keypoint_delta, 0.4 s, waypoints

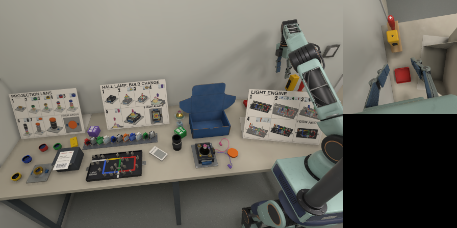R 668 627 1026, 22 98 -2, 19 -6 -98, 74. Base. Camera 896, -4 68 73, 100 5 0

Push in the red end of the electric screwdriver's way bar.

R541530518506497506481507503 B500500500
